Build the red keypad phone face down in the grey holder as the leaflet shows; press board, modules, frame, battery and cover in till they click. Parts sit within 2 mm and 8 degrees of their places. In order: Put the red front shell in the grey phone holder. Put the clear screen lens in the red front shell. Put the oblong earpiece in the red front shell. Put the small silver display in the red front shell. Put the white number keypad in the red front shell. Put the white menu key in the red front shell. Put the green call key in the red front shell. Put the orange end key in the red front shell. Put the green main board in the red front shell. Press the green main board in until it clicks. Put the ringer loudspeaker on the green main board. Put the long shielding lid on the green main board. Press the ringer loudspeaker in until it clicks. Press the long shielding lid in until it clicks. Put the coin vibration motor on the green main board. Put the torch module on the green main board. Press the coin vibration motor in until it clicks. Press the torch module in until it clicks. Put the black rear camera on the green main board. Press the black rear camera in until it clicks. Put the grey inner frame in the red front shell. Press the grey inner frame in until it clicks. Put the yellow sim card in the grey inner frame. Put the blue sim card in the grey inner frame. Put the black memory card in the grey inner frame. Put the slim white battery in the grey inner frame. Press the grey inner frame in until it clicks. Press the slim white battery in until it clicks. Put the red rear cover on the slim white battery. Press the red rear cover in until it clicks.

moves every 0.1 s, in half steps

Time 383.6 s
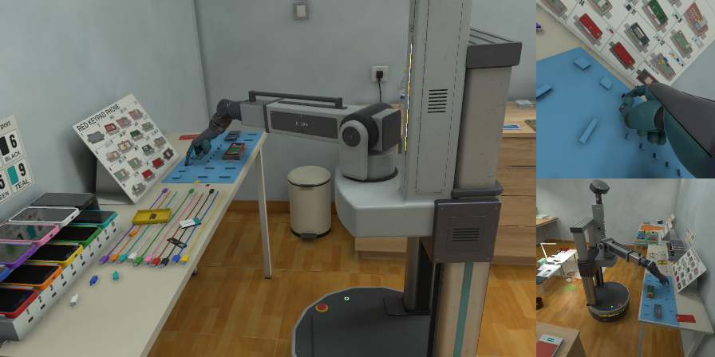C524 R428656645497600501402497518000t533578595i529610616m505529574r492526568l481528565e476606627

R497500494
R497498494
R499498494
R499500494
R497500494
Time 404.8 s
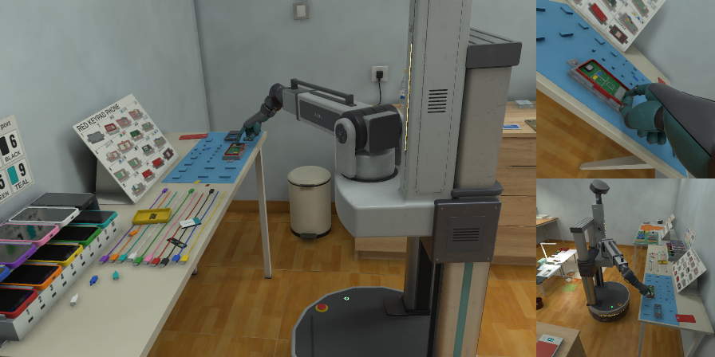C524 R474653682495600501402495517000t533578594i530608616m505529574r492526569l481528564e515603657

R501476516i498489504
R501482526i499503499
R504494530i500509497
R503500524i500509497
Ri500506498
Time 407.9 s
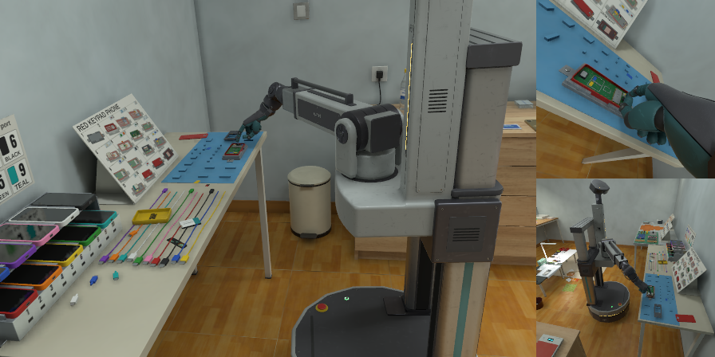C524 R474651679496600502406496533000t533578594i529610616m505529574r492526569l481528564e514602650

R498510500500500498500
hold
R499500504500492500500
R500500510500484500500
R498500513500480500500
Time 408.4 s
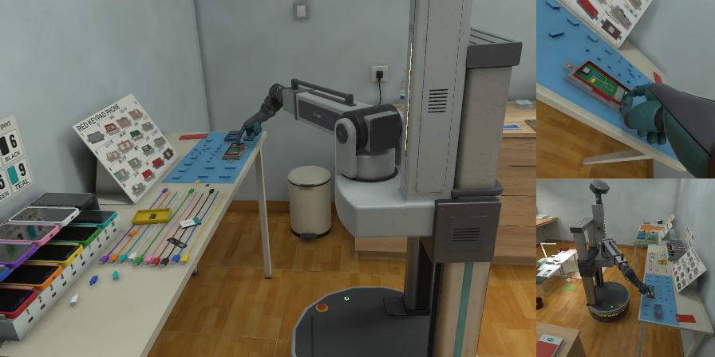C524 R474652680496600501404496527000t533578594i529610616m505529574r492526569l481528564e515603653

R498500511500478498500
R498500511500480498500
R498500511500480500500
R496500511500480500500
R496500511500482500500
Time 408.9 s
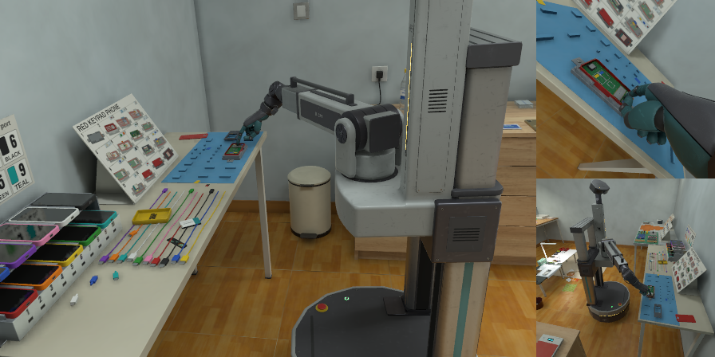C524 R474652683496600501400496507000t533578594i529610616m505529574r492526569l481528564e514603662

R499506506500488500500
R500512500
R500516498
R498520498
R498524498i501496502
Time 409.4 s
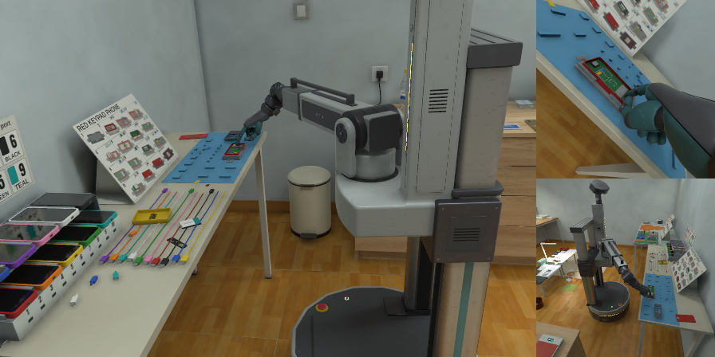C524 R474654684494600501400494502000t533578594i529614614m505529574r492526569l481528564e514605664

R498526500
R498526500i501494503
R498526498
R496526499
hold
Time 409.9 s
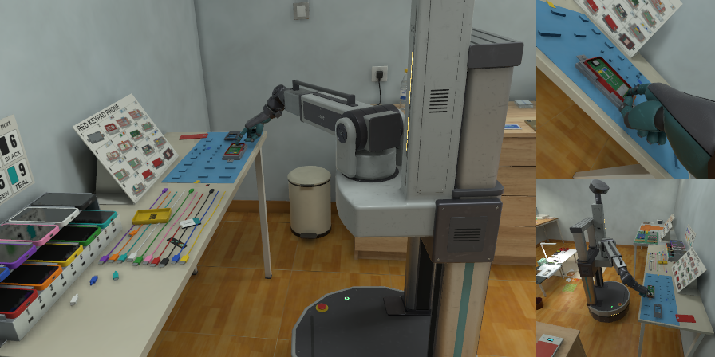C524 R475655684491600500400491502000t533578594i529619611m505529574r492526569l481528564e516607664

Ri501489505
Ri501487506
Ri500486507
Ri499484508
Ri499482508
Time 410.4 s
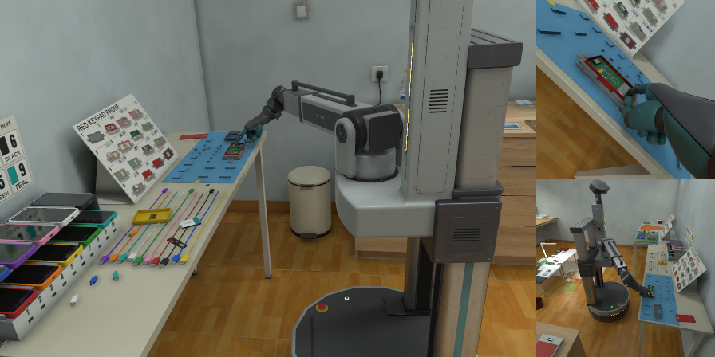C524 R474656684492600500400492502000t533578594i530620610m505529574r492526569l481528564e516608664

R498516500i499480508
R498514500i498479509
R498508498i498478509
R498498498i498477509
R500490500i498477508
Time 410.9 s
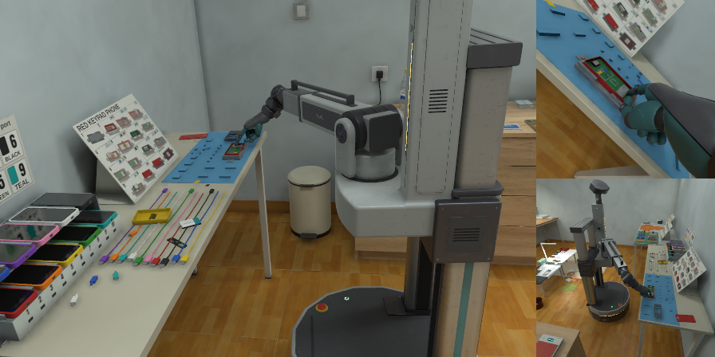C524 R474655684492600500400492502000t533578594i530615613m505529574r492526569l481528564e515606664

R500488500i498477507
R500484500i498483504
R498484500i498486503
R498480511499500496500
R498478523i499495501
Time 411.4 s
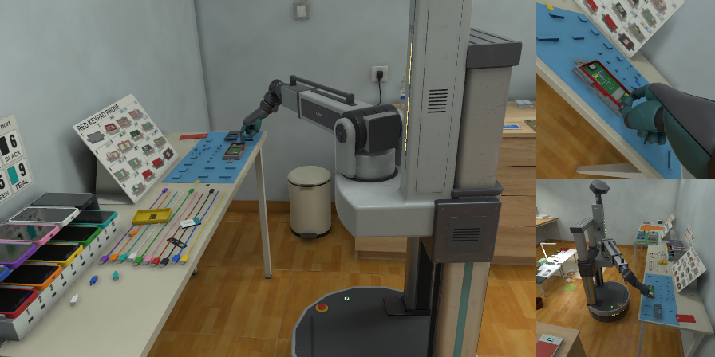C524 R474650685496600500400496502000t533578594i527591621m505529574r492526569l481528564e514601665

R500488531i500503500
R499498529i501512498
R497502519t500501500i501514497
Ri501512497
Ri501508497
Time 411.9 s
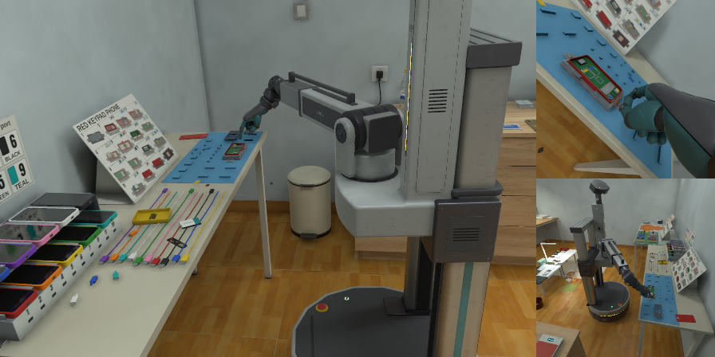C524 R474649691497600500400497502000t533578594i528604618m505529574r492526569l481528564e513600671

Ri501506497
hold
hold
hold
hold
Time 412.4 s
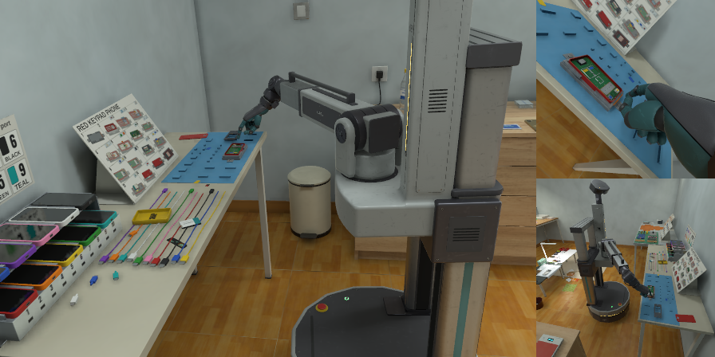C524 R474649691497600500400497502000t533578595i529610615m505529574r492526569l481528564e513600671

hold
hold
hold
hold
hold
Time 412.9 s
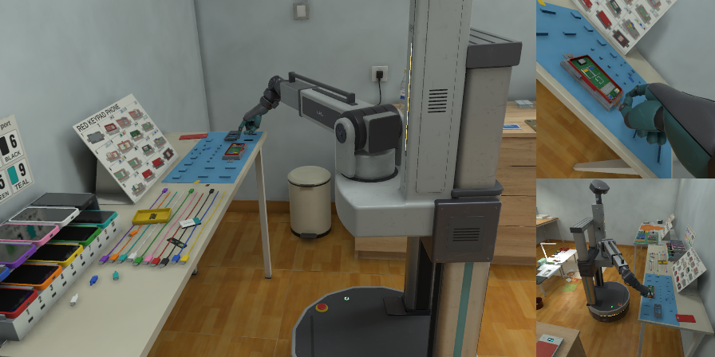C524 R474649691497600500400496502000t533578595i529610615m505529574r492526569l481528564e513600671

hold
hold
hold
hold
hold
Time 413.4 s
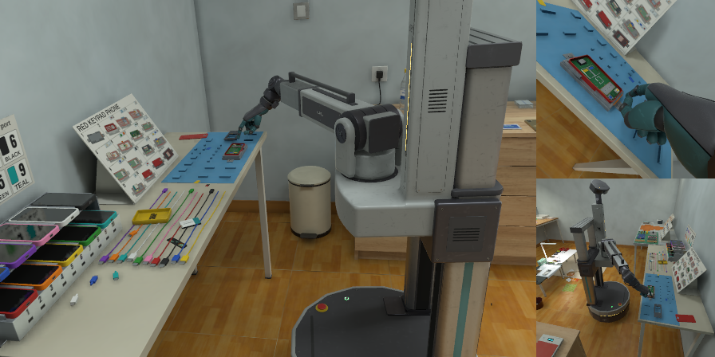C524 R474649691497600500400496502000t533578595i529610615m505529574r492526569l481528564e513600671

hold
hold
hold
hold
R501474504500506500500
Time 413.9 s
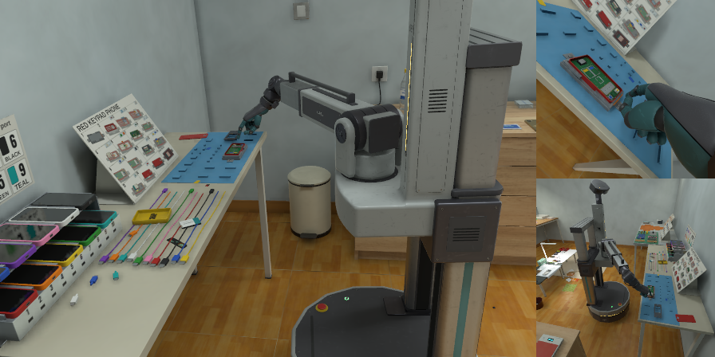C524 R474649691497600500400497502000t533578595i529610615m505529574r492526569l481528564e513600671

R504450511500516500500
R512456528500534498500
R519476545500552498500
R522482553502560498500
R522482551502560498500
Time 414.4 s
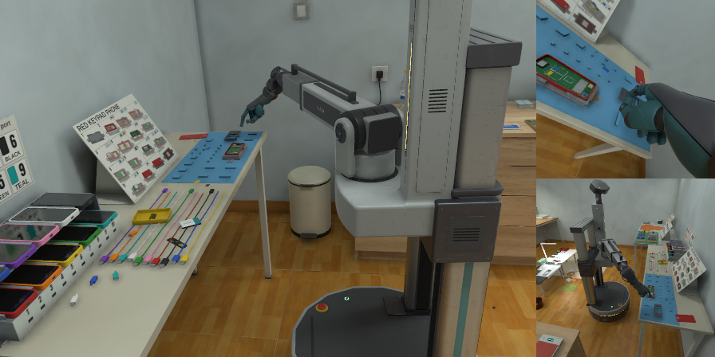C524 R479640700498600500407498538000t533578595i529610615m505529574r492526569l481528564e516592670

R522482551500560498500
R522482553500560498500
R520482551502558498500
R519484547502556498500
R515488536502544498500
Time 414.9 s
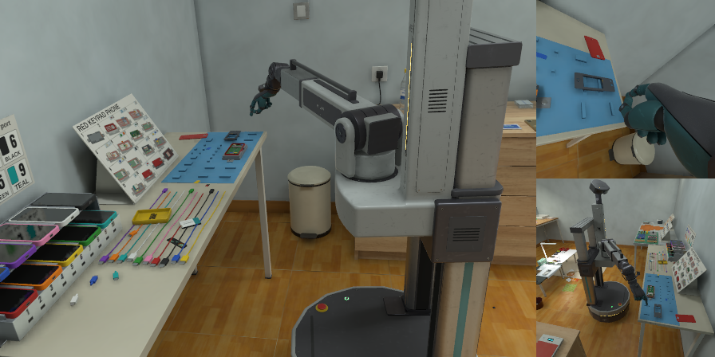C524 R485635714499600500441500581000t533578595i529610615m505529574r492526569l481528564e514588671

R509492525502530498500
R503496514502516500500
hold
hold
hold
Rt500498502i499500500
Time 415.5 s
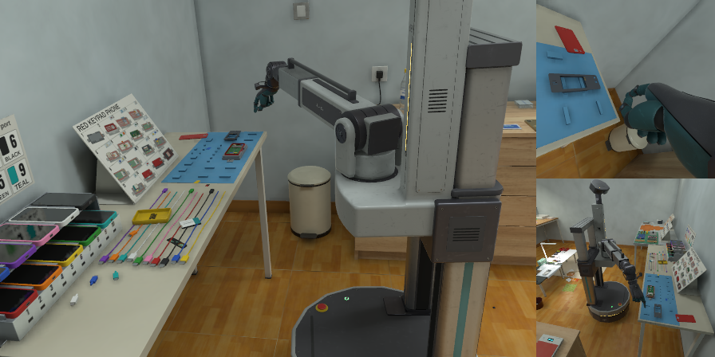C524 R486634718499600500453499588000t533578595i529610615m505529574r492526569l481528564e512587672

Rt499483515i496499501m500501502r500501500
Rt493458526i491496502m501503506r500501501l501501502
Rt488436527i490494503m501505509r499503505l501502504
Rt486437516i492495502m501503508
Rt488447503i495497501m500505508r500502504l500503505
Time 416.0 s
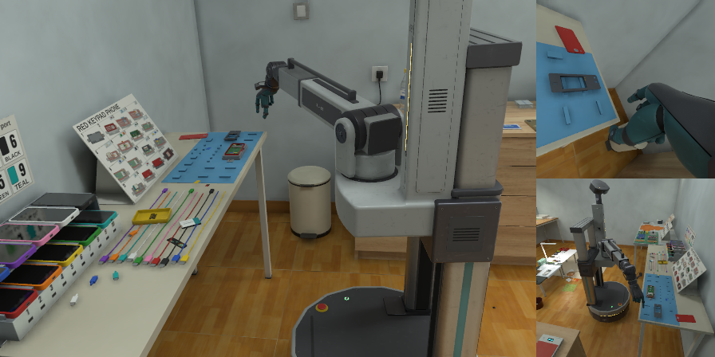C524 R486634718500600500453499588033t523521625i518605618m506533582r492528573l481530567e512587672

Rt492469497r500501502
Rr500501502
Rl501501501
R500498498t499502499i499497501r500502502
Rt500507500i499494502
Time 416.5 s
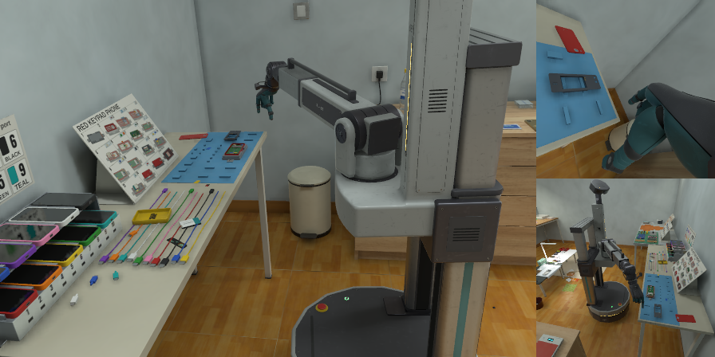C524 R486634718500600500453499588064t515491622i516603618m506536587r492530576l481532570e512587672

R498498498t500510500i499491503
Rt500511500i500492502
Rt500510497i500492502
Rt500511490i500491495
Rt500511486i500490489
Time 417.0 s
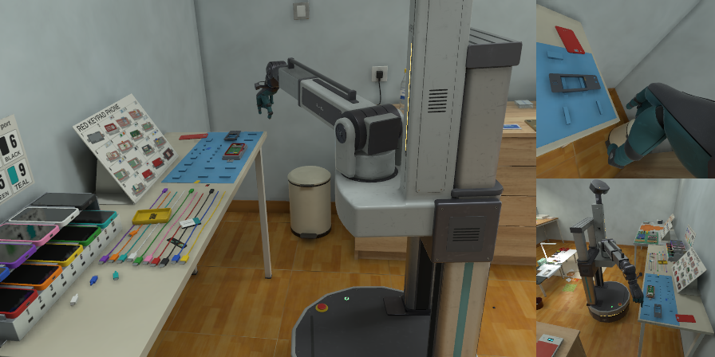C524 R486634718500600500453499588041t515507619i515590622m506536587r492531578l481532570e512587672

Rt501509488i501489484
Rt501509492i501490487
Rt502509495i502490493
Rt501510497i501490498
Rt501511498i501490499
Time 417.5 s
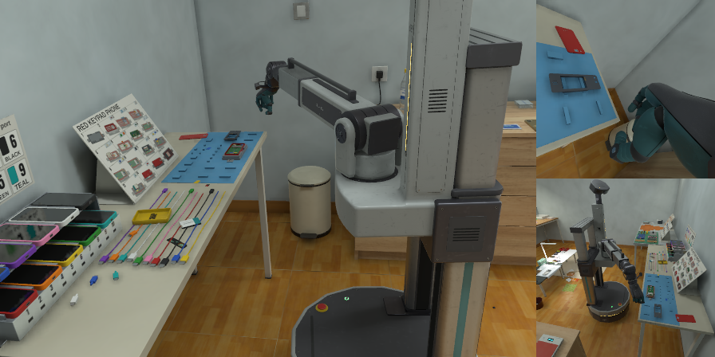C524 R486634718500600500453499588018t517522605i517574605m506536587r492531578l481532570e512587672

Rt500511499i501490499
Rt500504500i500499500
Rt500499499i500498499m500499497r500499498l501500499
Rt500494500i500498500m500500499r499500500l501500501
Rt501499500i501495500m500500501
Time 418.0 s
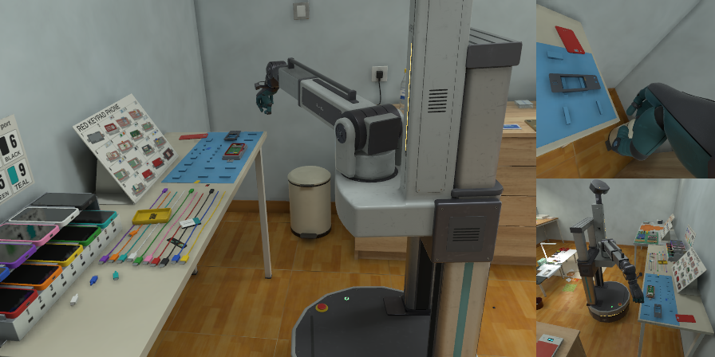C524 R486634718500600500453499588008t517528604i518566605m506536585r492531577l482532570e512587672

Rt500503500m500501502
hold
Rt500505500
Rt500500499i500498499m500500499l501500500
Rt500502499i500495498m500498496r500499497l501500497
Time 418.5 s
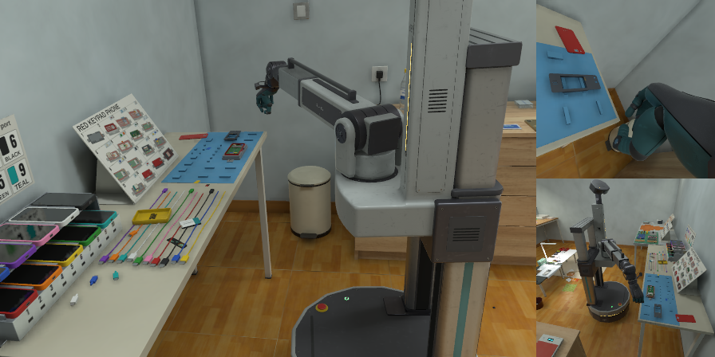C524 R486634718500600500453499588003t517532604i519562605m506537587r491531578l482532571e512587672

Rt500501500i500500499m500499500r501500500l501501500
Rt500501500i500499500m500500501
Rt500501501i500502501r500500501
Rl500500501
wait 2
B500500498
B500500494
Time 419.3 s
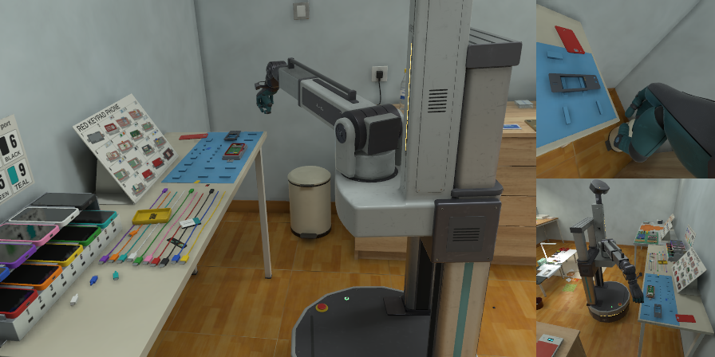C524 R487634718500600500453499588000t517534604i519562605m506536587r491531578l481532571e513587672

B500501487
B500502480
B500502473
B501502466
B501502460
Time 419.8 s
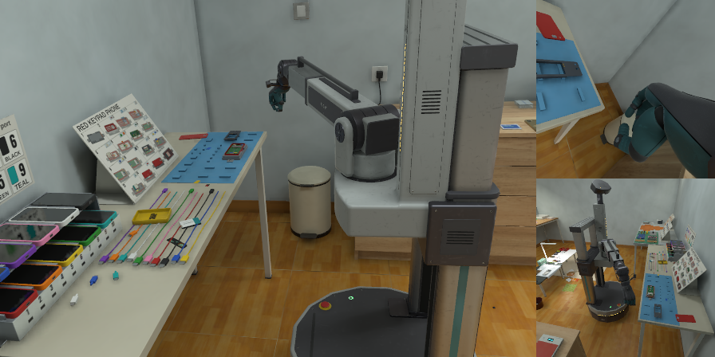C524 R502634724500600500461499592000t517534604i519562605m506536587r491531578l481532571e524587676

B501503453
B501504448
B501504442
B501504437
B501504433
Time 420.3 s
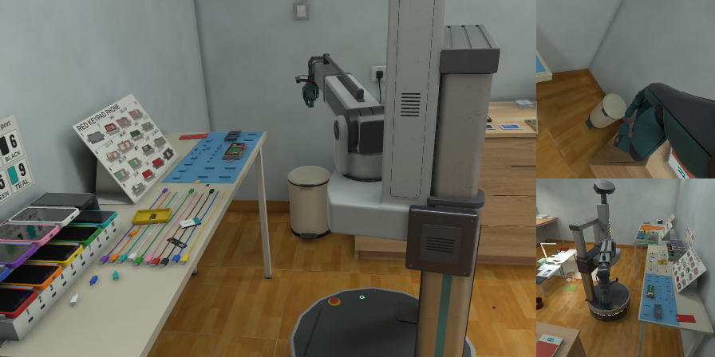C524 R540634734500600501481499598000t517534604i519562605m506536587r491531578l481532571e551587682

B501504429
B501505425
B501505422
B502505421
B502506418
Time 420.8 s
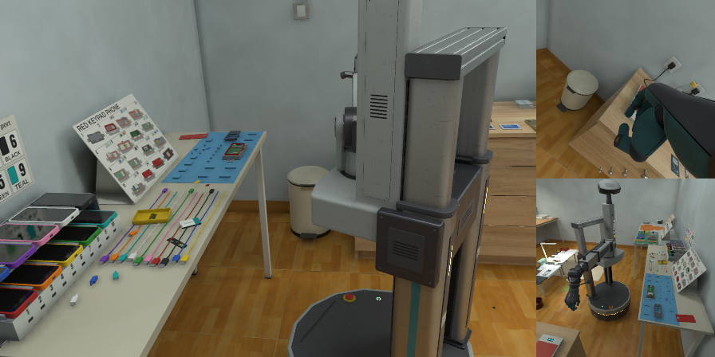C524 R595634734500600501510499600000t517534604i519562605m506536587r491531578l481532571e591587681

B502506417
B502505416
B501505416
B501505418
B502505418
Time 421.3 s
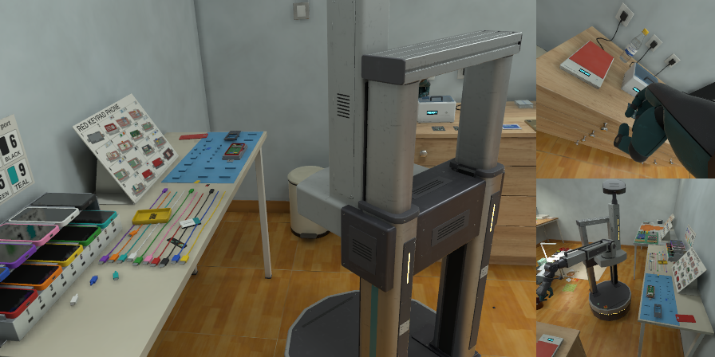C524 R652634716500600501541499591000t517534604i519562605m506536587r491531578l481532571e632587667

B502505421
B501505423
B501505427
B501505429
B501504434
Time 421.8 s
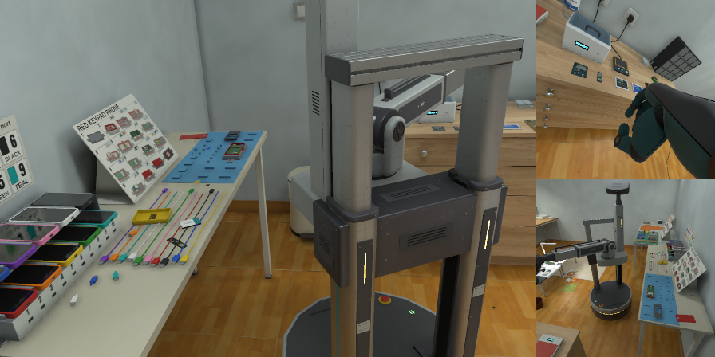C524 R696634685500600501565499576000t517534604i519562605m506536587r491531578l481532571e663587644

B501504438
B501504445
B501503449
B501503455
B501503462
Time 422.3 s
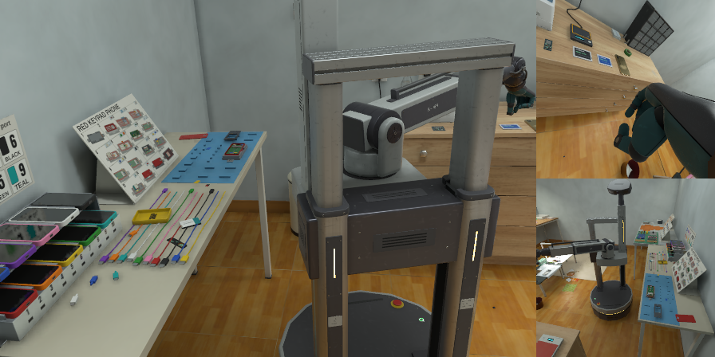C524 R722634655500600501579499561000t517534604i519562605m506536587r491531578l481532571e681587622

B501502468
B500501475
B500501481
B500501488
R498500502498500500500
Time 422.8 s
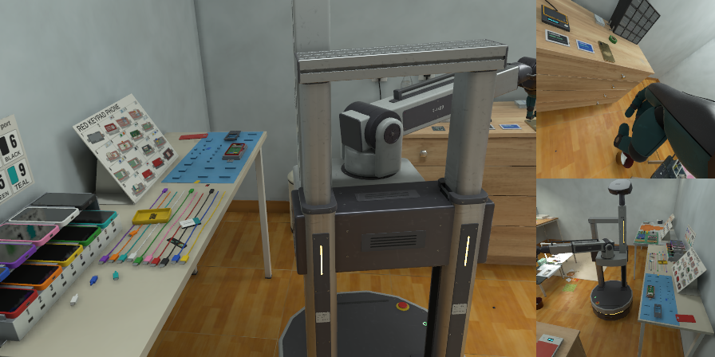C524 R731634640500600501584499553000t517534604i519562605m506536587r491531578l481532571e687587611

hold
hold
hold
R498502502
R498508502e502510500
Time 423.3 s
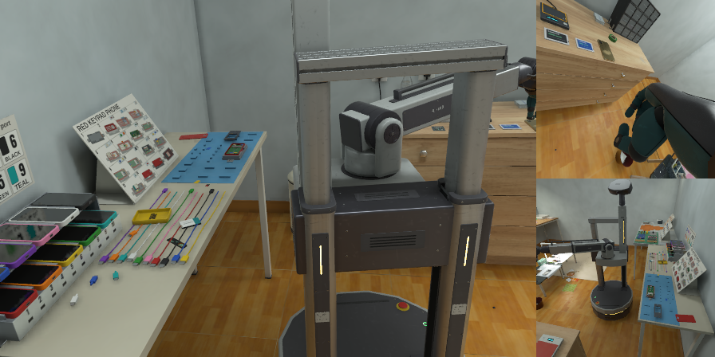C524 R731634640500600500585500553000t517534604i519562605m506536587r491531578l481532571e687587611

R498516502e502518500
R498522500e500522498
R500526500e500528498
R500534502e500536500
R498540502e500542500
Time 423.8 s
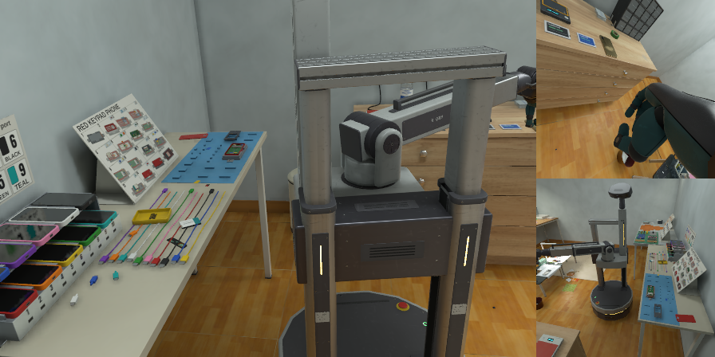C524 R731643640500600500585500553000t517534604i519562605m506536587r491531578l481532571e687594611

R498544502e500544500
R498548502e500548500
R498550502e498548498
R498546502e500546498
R500544500e500544498
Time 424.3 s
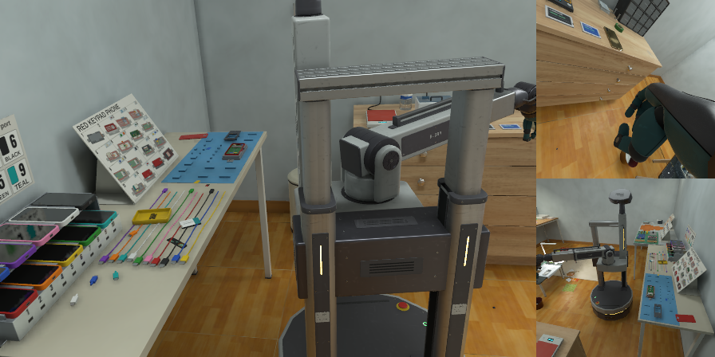C524 R731656640500600500585500553000t517534604i519562605m506536587r491531578l481532571e687607611

R500540500e500542498
R498542502e500544500
R498544502e500544500
R498540502e500540500
R498536502e500538500
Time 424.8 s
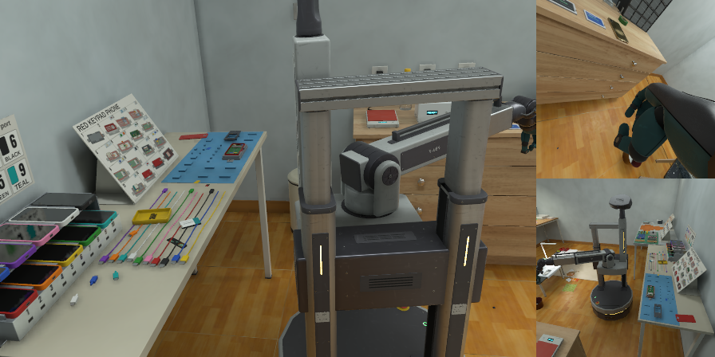C524 R731667640500600500585500553000t517534604i519562605m506536587r491531578l481532571e687619611

R498540502e502542500
R500540500e500540498
R500538500e500538498
R498536502e500538500
R498542502e500542500
